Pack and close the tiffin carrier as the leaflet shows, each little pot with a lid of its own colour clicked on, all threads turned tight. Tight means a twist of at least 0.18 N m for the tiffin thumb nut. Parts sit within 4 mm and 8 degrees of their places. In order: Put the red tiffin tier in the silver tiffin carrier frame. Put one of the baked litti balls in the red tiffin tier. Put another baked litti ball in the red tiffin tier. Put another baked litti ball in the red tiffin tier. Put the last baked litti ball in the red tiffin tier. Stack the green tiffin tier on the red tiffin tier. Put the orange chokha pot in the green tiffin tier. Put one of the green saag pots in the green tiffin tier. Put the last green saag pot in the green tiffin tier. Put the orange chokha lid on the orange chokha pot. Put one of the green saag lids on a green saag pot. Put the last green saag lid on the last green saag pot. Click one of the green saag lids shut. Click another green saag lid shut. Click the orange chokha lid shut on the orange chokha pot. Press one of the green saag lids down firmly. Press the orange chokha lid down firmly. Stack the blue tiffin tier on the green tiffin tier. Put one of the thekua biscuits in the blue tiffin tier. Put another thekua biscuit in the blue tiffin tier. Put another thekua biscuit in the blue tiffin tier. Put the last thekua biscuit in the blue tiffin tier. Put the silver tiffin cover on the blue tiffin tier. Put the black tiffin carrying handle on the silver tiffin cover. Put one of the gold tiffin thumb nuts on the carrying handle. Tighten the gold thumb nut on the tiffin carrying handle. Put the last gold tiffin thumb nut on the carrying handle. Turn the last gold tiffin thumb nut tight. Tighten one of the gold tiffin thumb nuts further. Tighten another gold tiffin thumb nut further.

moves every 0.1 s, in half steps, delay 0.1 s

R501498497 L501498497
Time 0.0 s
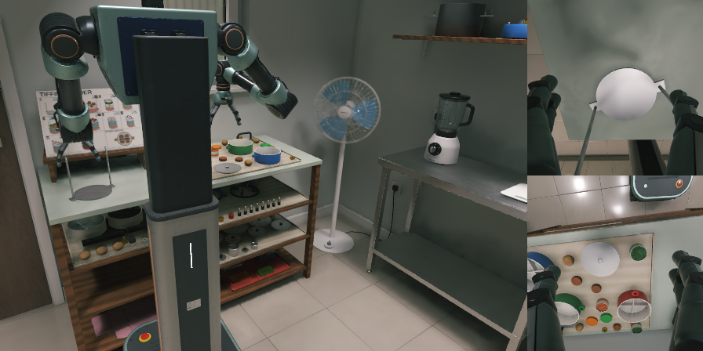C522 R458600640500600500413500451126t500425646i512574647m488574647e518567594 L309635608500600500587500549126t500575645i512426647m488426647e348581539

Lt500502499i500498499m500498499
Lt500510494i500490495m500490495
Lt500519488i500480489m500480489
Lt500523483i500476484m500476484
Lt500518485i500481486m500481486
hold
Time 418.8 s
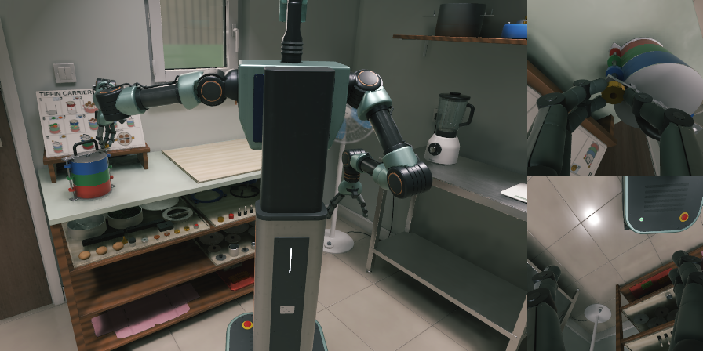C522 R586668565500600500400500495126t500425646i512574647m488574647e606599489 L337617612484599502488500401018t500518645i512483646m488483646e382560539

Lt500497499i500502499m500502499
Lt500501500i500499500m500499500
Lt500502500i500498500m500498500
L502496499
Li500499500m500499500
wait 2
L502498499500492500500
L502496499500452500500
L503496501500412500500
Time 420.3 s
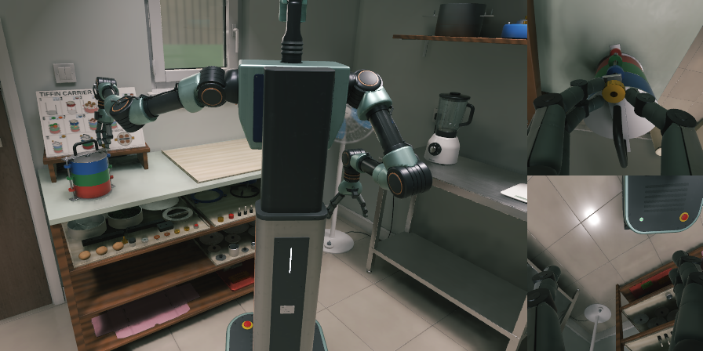C522 R586668565500600500400500495126t500425646i512574647m488574647e606599489 L337617612490599488575500434023t500520645i512480646m488480646e388572555

L501496502501398502500
L502496499500434500500
hold
L501498497499498503500
hold
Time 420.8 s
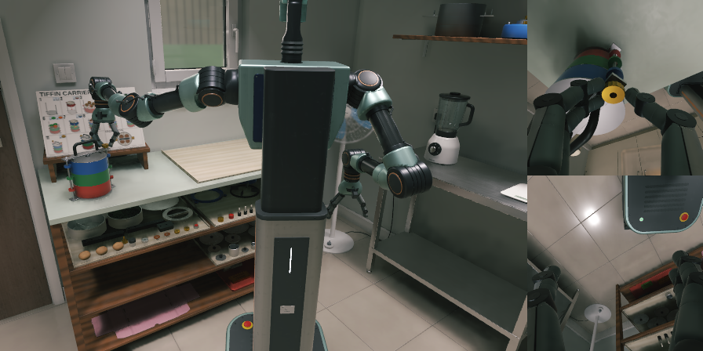C522 R586668565500600500400500495126t500425646i512574647m488574647e606599489 L337617613500599485600500499023t500520645i512480646m488480646e391571564

hold
Lt500501500i500503500m500503500
L502496499t500494498i500504499m500504499
Lt500484494i500511496m500511496
Lt500476489i500517493m500518493
L502496499500508500500t500477489
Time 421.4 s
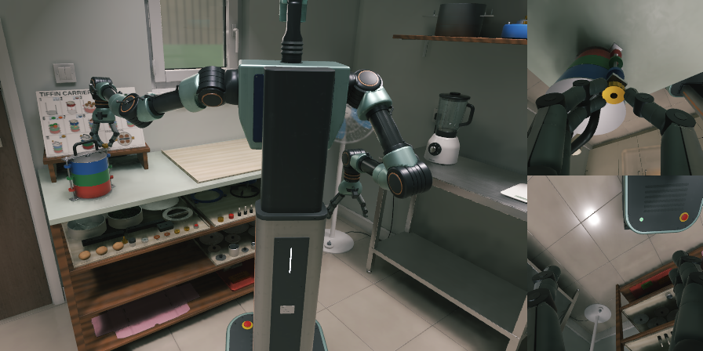C522 R586668565500600500400500495126t500425646i512574647m488574647e606599489 L337617613499599484600500499018t500518644i512483645m488482646e391571564

L502494499500546500500t500479490
L503494498500588500500t500480491i500514495m500515494
L502494496500608500500t500481492m500515495
L502494496500610500500i500513496m500514495
L501494495500612500500t500482492m500513495
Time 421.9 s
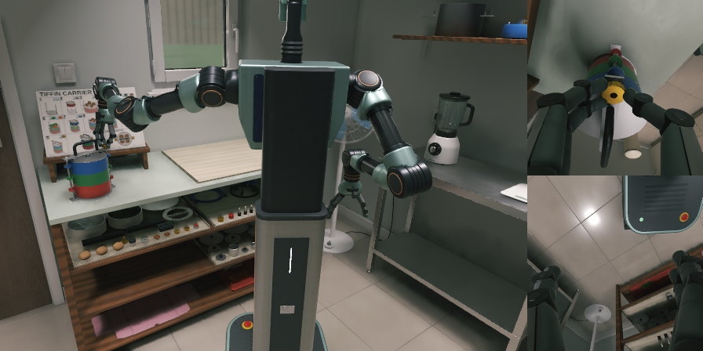C522 R586668565500600500400500495126t500425646i512574647m488574647e606599489 L337617613489599489572500431017t500518644i512484645m488484646e388572554

L501496495500612500500t500483493i500512496
L501496495500612500500t500484494i500511496m500512496
L500494496500604500500t500485494m500511496
L501494497500566500500i500510496m500510496
Lt500486495i500509497
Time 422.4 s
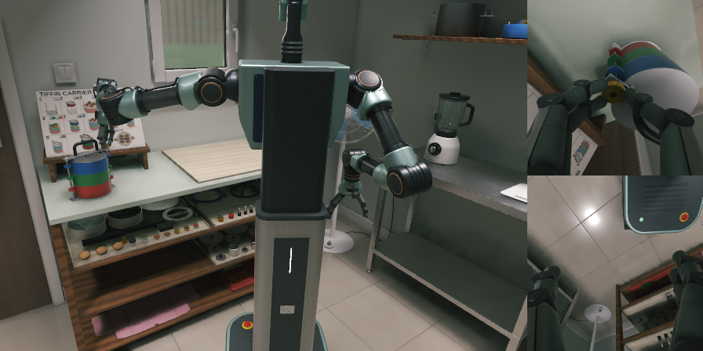C522 R586668565500600500400500495126t500425646i512574647m488574647e606599489 L337617612484599501493500400017t500518645i512483646m488483646e383564542

Lt500487495m500509497
Lt500488495
L502496499t500491497i500507498m500507498
Lt500497499i500502499m500502499
Lt500501500i500499500m500499500
Lt500502500i500498500m500498500
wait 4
L503496498500494500500
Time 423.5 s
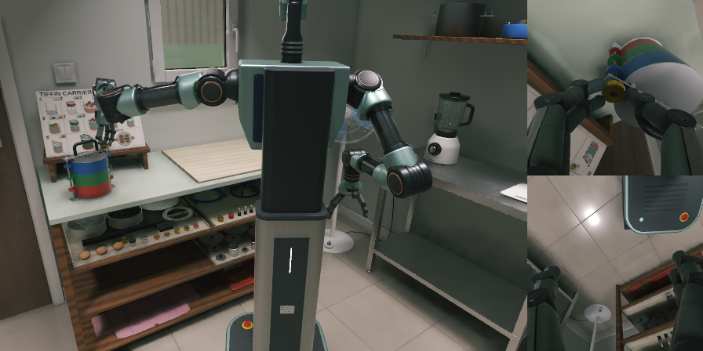C522 R586668565500600500400500495126t500425646i512574647m488574647e606599489 L337617612484599502489500401023t500520645i512481646m488481646e383561540

L503496498500454500500
L503498501500412500500
L502498503500394500500
L502498503500388500500
L504498502500388500500
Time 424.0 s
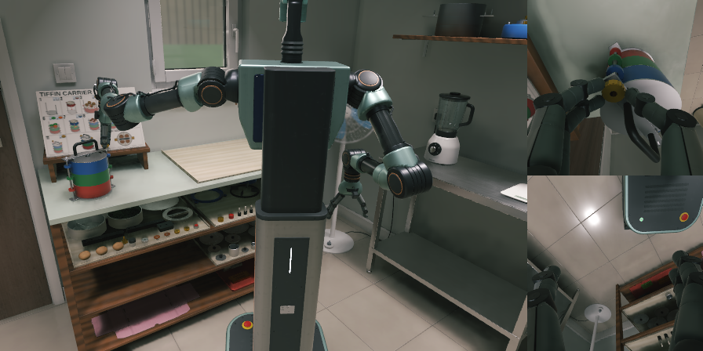C522 R586668565500600500400500495126t500425646i512574647m488574647e606599489 L337617612486599494542500409023t500520645i512480646m488480646e386570548

L504498502501390502500
L501496502501388502500
L500496500500398500500
L502498499498436501500
hold
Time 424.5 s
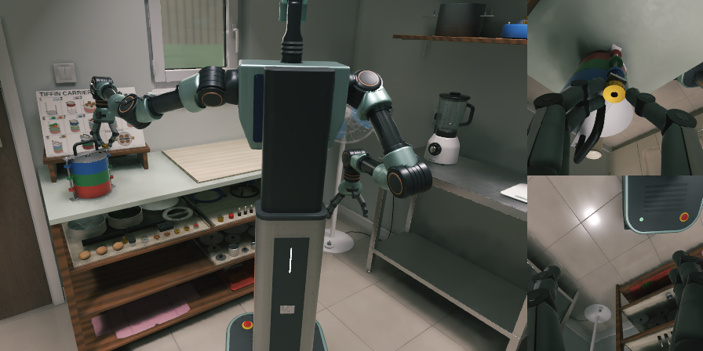C522 R586668565500600500400500495126t500425646i512574647m488574647e606599489 L337617613499599485599500489023t500521645i512480646m488480646e391571563

hold
hold
L502496499501498502500t500496499i500502499m500503499
L503498501500504500500t500486495i500510497m500511497
L503498498500544500500t500476489i500518493m500518493
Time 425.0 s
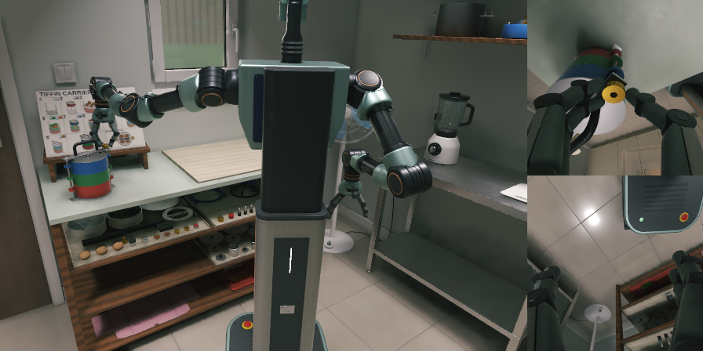C522 R586668565500600500400500495126t500425646i512574647m488574647e606599489 L337617613499599484600501500023t500520645i512481646m488481646e391571564

L503496498500588500500t500475488i500518493m500520492
L502496496500608500500t500477489i500517494
L501496495500612500500t500479491i500515495m500517494
L501496495500614500500t500480491i500513495m500515494
L501496495500614500500t500482492i500512496m500514495
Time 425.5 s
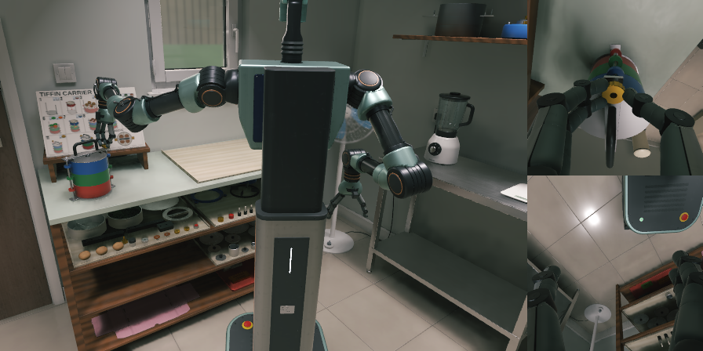C522 R586668565500600500400500495126t500425646i512574647m488574647e606599489 L337617613489599488574500432017t500517644i512484645m488483646e389572555

L500496496500610500500t500483493m500513495
L500496496499602498500t500484493i500511496
L501496497499568498500t500485494m500512496
Li500510497
hold
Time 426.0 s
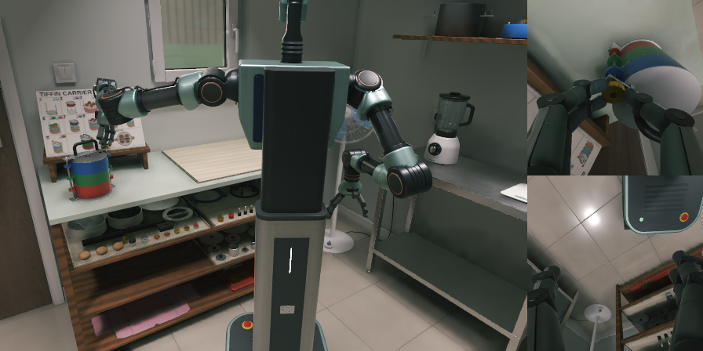C522 R586668564500600500400500495126t500425646i512574647m488574647e606599489 L337617612484599501492500400017t500517644i512484645m488483646e383563541

Lt500486494m500511496
Lt500489496i500507498m500508497
Lt500496499i500503499m500503499
Lt500501500i500499500m500499500
Lt500502500i500498500m500498500
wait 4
L502498499501494502500
L502498499501454502500
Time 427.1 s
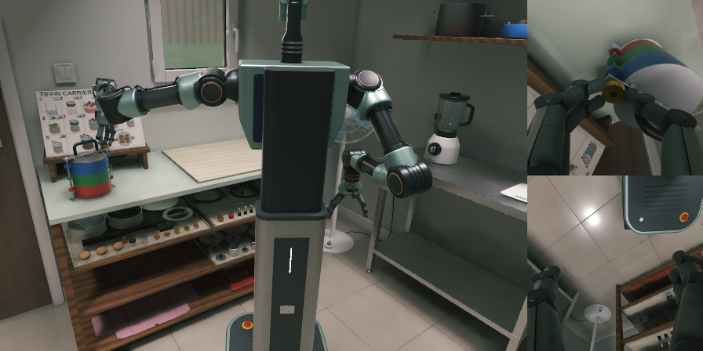C522 R586668565500600500400500495126t500425646i512574647m488574647e606599489 L337617612484599501491500400022t500520645i512481646m488481646e383563541

L503496501502412499500
L502496503502392499500t500499500
L502498503500390500500i500501499
L504498502498388501500i500501500
L503496501498390501500
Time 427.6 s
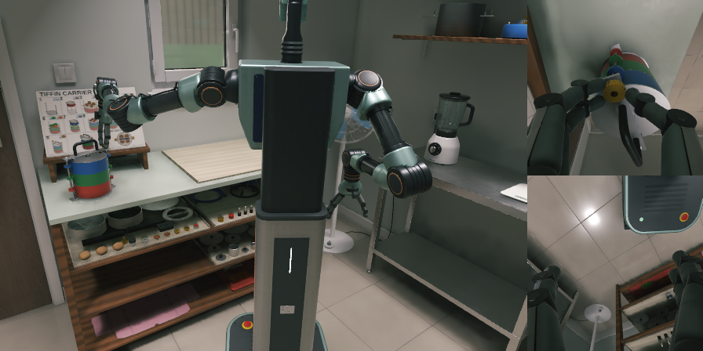C522 R586668565500600500400500495126t500425646i512574647m488574647e606599489 L337617613489599490570500428023t500520645i512481645m488480646e389572555

L501496502500390500500t500499499
L501498502501398502500
L502498499499436503500t500499499
hold
L502496499500498500500m500501500
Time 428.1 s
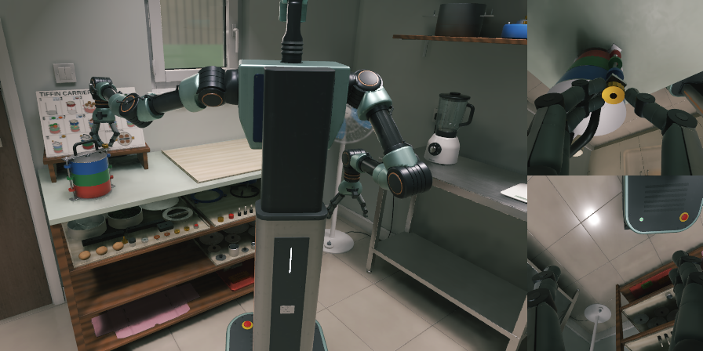C522 R586668565500600500400500495126t500425646i512574647m488574647e606599489 L337617613500599484600500499022t500520644i512481646m488480646e391571565

hold
hold
L502498499501502502500t500502501i500502501m500499500
L502498496501510502500t500491497i500507498m500508497
L504498495500548500500t500479491i500516494m500517494
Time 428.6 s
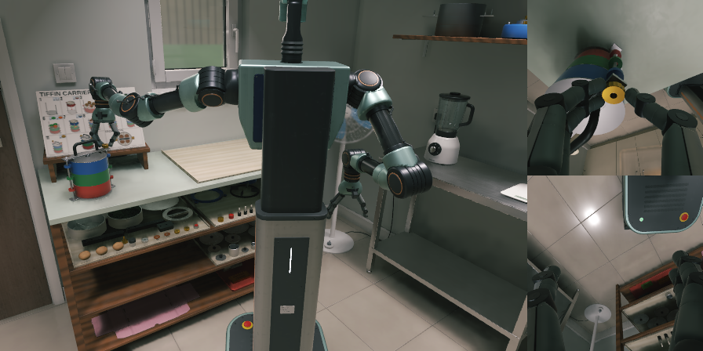C522 R586668565500600500400500495126t500425646i512574647m488574647e606599489 L337617613500599485600500500022t500520644i512482646m488480646e391571565

L504498495500588500500t500475489i500519492m500520493
L502496496500606500500t500479491i500517493m500517494
L501496495500610500500m500517494
L501496495500610500500t500479490i500517493
L501496495500612500500t500480491i500515494m500516494
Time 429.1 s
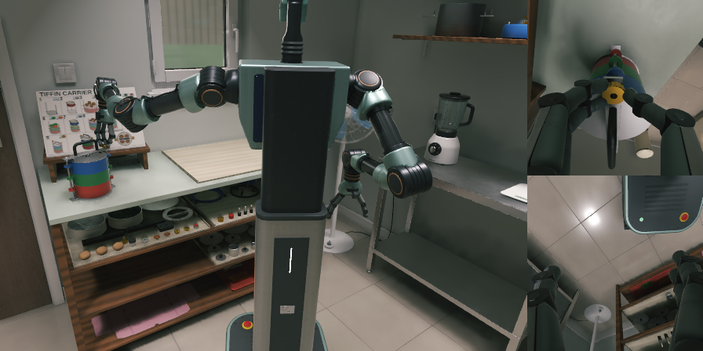C522 R586668565500600500400500495126t500425646i512574647m488574647e606599489 L337618613487599490564500423017t500517644i512484645m488483646e387571551

L500496496500610500500t500482492m500515494
L500496496500602500500t500483493i500513495m500514495
L501496497500564500500m500513495
L499496498500522500500t500484494
Li500512496
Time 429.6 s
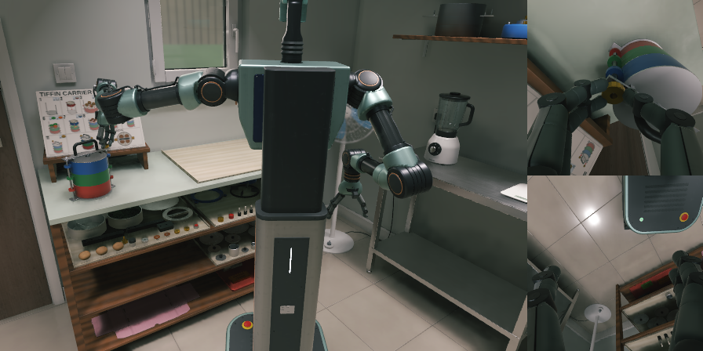C522 R586668564500600500400500495126t500425646i512574647m488574647e606599489 L337618612484599501490500400017t500518644i512484646m488483646e383562541

Lt500485494m500512496
Lt500488495i500509497m500509497
Lt500496499i500503499m500503499
Lt500501500i500499500m500499500
Lt500502500i500499500m500499500
Lm500499500
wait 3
L502498499500492500500
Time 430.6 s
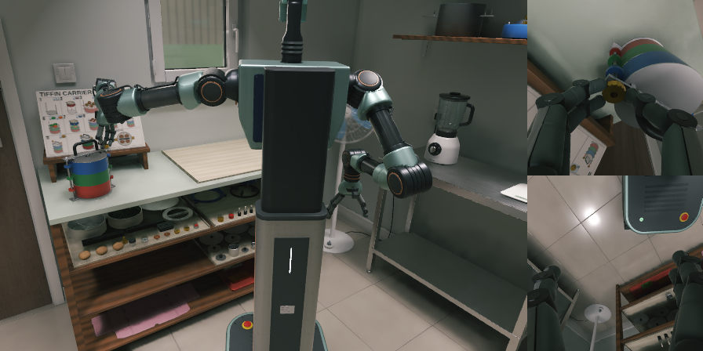C522 R586668565500600500400500495126t500425646i512574647m488574647e606599489 L337617612484599502489500401022t500520645i512482646m488481646e383562540

L502498499500454500500i500501499
L503496501500412500500
L504498502500390500500
L504498502500388500500
L501498502500392500500t500499500
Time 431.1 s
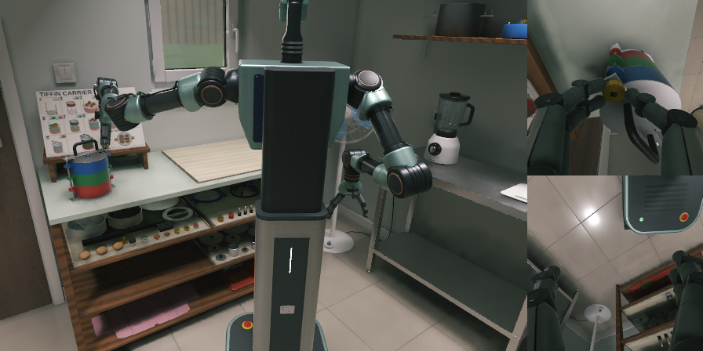C522 R586668565500600500400500495126t500425646i512574647m488574647e606599489 L337618612487599492552500415022t500521645i512482645m488481646e387572552

L501496502501390502500
L503496501501388502500
L500498500498396501500
L500498500498438501500
L503496501501478502500
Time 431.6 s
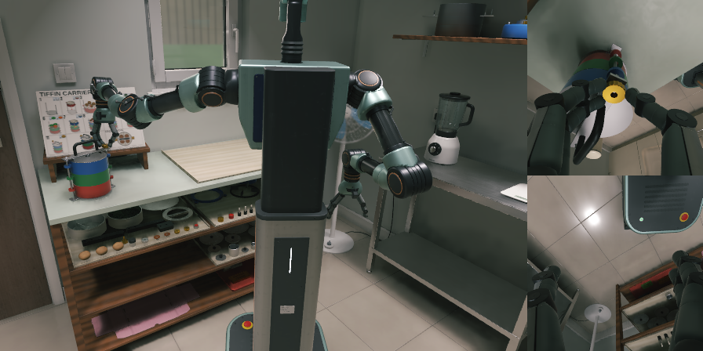C522 R586668565500600500400500495126t500425646i512574647m488574647e606599489 L337617613499599485599500489022t500520645i512482645m488481646e391571564

L502496496501496502500t500499499
hold
Lt500501500i500498501
Lt500491498i500506499m500508498
L503498498500508500500t500483494i500512496m500514495
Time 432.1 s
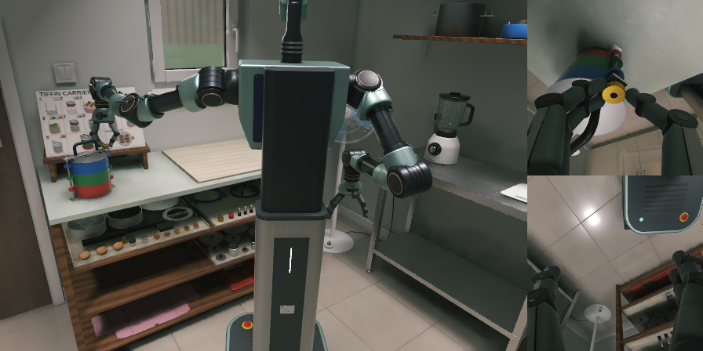C522 R586668565500600500400500495126t500425646i512574647m488574647e606599489 L337617613500599485600500499022t500521644i512482646m488481646e391571564

L504498495500546500500t500486495i500510497m500511496
L504496495500588500500t500486495i500510497m500511496
L504496495500606500500t500486494i500511496m500512496
L503498493500612500500t500483493i500513495m500514495
L501498495500610500500t500482493i500514495m500515495
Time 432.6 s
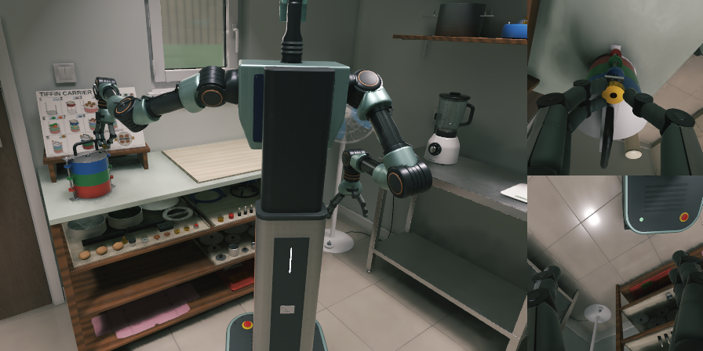C522 R586668565500600500400500495126t500425646i512574647m488574647e606599489 L337618613490599488579500438018t500518644i512484646m488483646e389573557

L501496495500608500500t500481492i500515495
L501496495500608500500
L500498496500604500500t500483493i500514495
L501496497500564500500t500485494i500513495m500514495
Lt500486495i500512496m500513496
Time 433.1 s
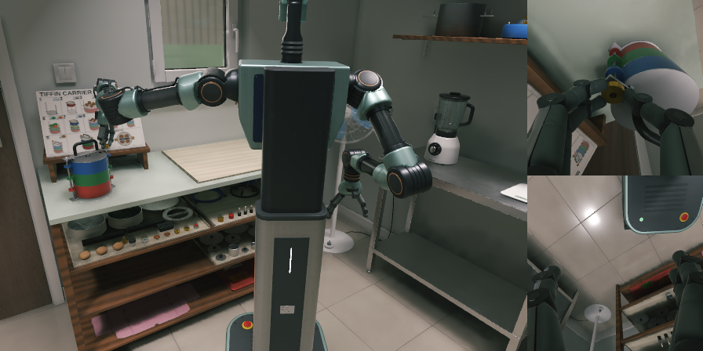C522 R586668565500600500400500495126t500425646i512574647m488574647e606599489 L337618612484599501494500400017t500517644i512483646m488483646e383563541

Lt500487495i500511496m500512496
L502498499500500500500t500488495i500510496m500511496
Lt500488495i500509497m500510496
Lt500489496i500508498m500509497
Lt500492497i500506498m500507498
Lt500497499i500502499m500502499
Lt500501500i500499500m500499500
Lt500502500i500498500m500498500
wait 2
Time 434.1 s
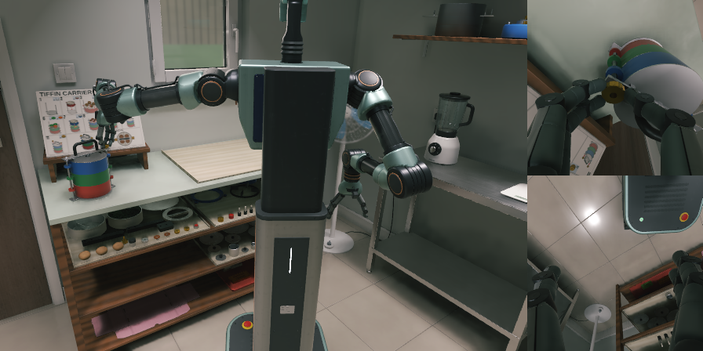C522 R586668565500600500400500495126t500425646i512574647m488574647e606599489 L337618612484599502489500401022t500520645i512481646m488480647e383561540

hold
hold
L502496499500492500500
L502496499500454500500
L503496501500412500500
L504498502500394500500
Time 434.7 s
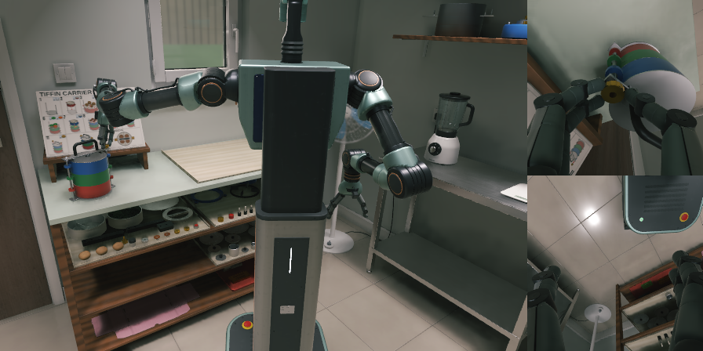C522 R586668564500600500400500495126t500425646i512574647m488574647e606599489 L337617612484599498513500401023t500520645i512480646m488480647e384565542

L504498502500390500500i500501499
L501498502501390502500
L501496502501390502500
L501496502500390500500
L500496500500396500500
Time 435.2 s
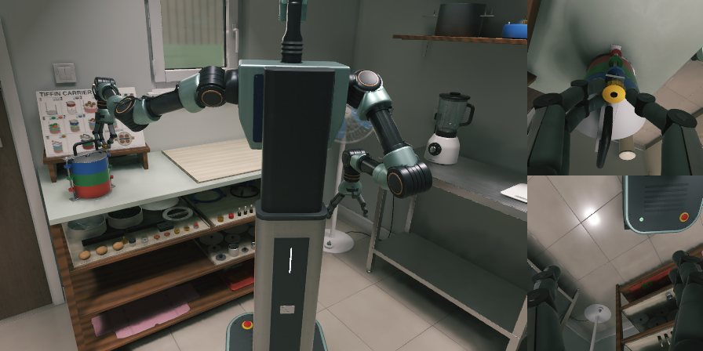C522 R586668565500600500400500495126t500425646i512574647m488574647e606599489 L337617613494599486593500462023t500520645i512481645m488480647e389572558

L502498499499438503500
L503498498499478503500
hold
L501496497500500500500i500500501
hold
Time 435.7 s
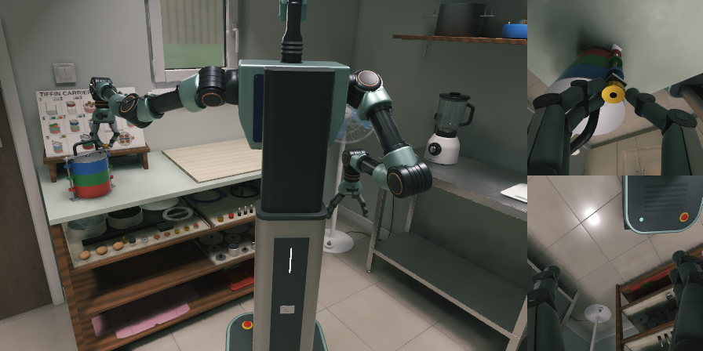C522 R586668565500600500400500495126t500425646i512574647m488574647e606599489 L337618613499599484600501500023t500520645i512481645m488480647e391571564

hold
Lt500501501i500502501m500503500
Lt500491497i500507498m500508498
L503496501t500479491i500516494m500517494
Lt500473487i500520491m500520491
L504496500500508500500t500478490i500516493m500517493
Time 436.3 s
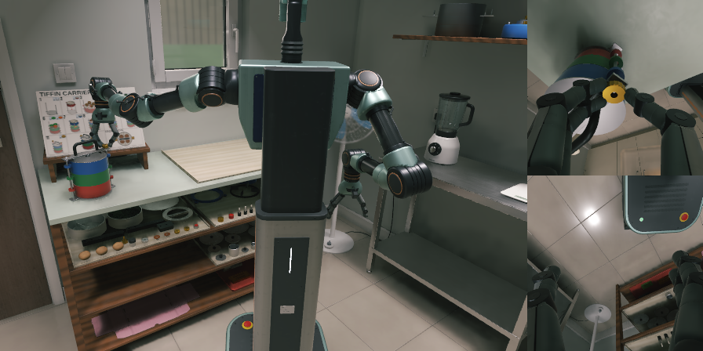C522 R586668565500600500400500495126t500425646i512574647m488574647e606599489 L337618613500599484600500500018t500518644i512483646m488484646e391571565

L503496498500546500500t500480491i500515494m500515494
L503496498500588500500t500484493i500513495m500513495
L502496496501608502500t500488496i500510497m500509497
L502496496500612500500t500487495m500510497
L502496496500610500500t500485494i500511496m500511496
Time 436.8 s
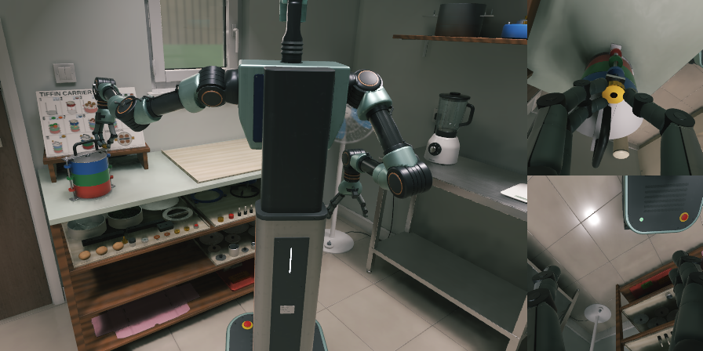C522 R586668565500600500400500495126t500425646i512574647m488574647e606599489 L337618612491599487585501447017t500518644i512483646m488484646e389573557

L502496496500612500500
L501496495499610498500t500486494i500511496m500510496
L502496496499604498500t500486495i500510497
L502496496500564500500t500487495m500509497
L503496498t500490496i500508497m500508497
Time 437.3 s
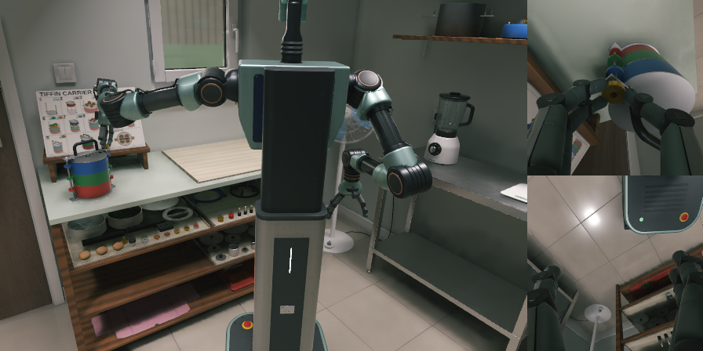C522 R586668565500600500400500495126t500425646i512574647m488574647e606599489 L337618612484599501493500400017t500518645i512483646m488484646e383562541

Lt500492497i500507498m500507498
Lt500491497i500508498
L502496499500500500500t500492497i500506498m500506498
Lt500497499i500502499m500502499
Lt500501500i500499500m500499500
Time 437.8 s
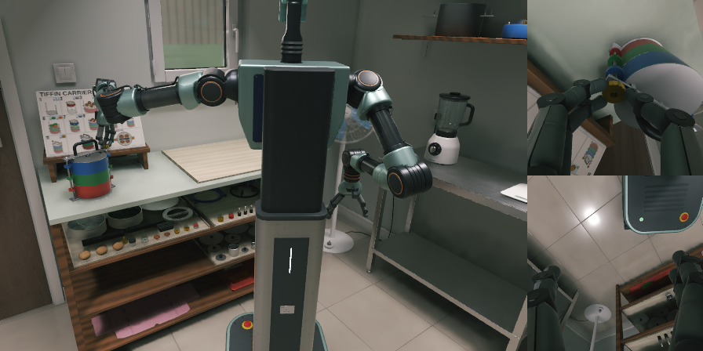C522 R586668565500600500400500495126t500425646i512574647m488574647e606599489 L337618612484599502489500401020t500519645i512482646m488483646e383562541

Lt500502500i500498500m500498500
hold
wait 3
L503498498500492500500
L503496498500454500500
L503496501500412500500t500499500
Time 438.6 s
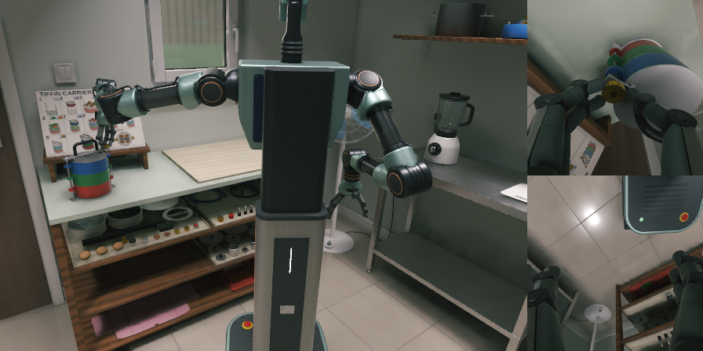C522 R586668565500600500400500495126t500425646i512574647m488574647e606599489 L337618612484599501496500400023t500521645i512480646m488481646e383562541

L502498503500394500500
L504498502500390500500
L504498502501390502500
L501498502501388502500
L501496502500390500500
